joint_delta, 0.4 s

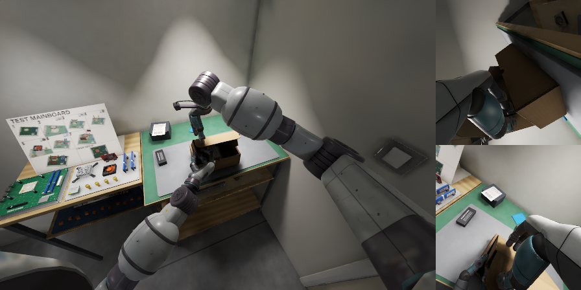R joints 72 14 -65 99 50 -94 45, 625 145 1093, -20 -10 -97, 87 43 -23, 63, tips 21 16 153, 30 100 155, 6 100 154. L joints 0 22 -24 120 -46 -24 -31, 610 154 988, 89 45 5, -45 89 0, 9, tips 23 -38 153, 30 -56 153, 6 -77 153. Torso joints 569. Base. Camera 108 8 1552, 71 7 -70, 10 -99 0

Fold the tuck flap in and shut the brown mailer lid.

R459526499560412550515502t500499500i500500500m500500500 L503503498502503497498491t501486496i498508497m500500500 B500500500
